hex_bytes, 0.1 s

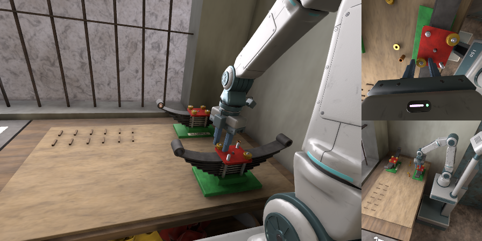R 173 316 492, 0 100 0, 53 0 -85, 34. Base. Camera 462, 5 44 90, 99 -11 0

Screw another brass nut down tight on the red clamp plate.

8008008008027FF53FB12800800800
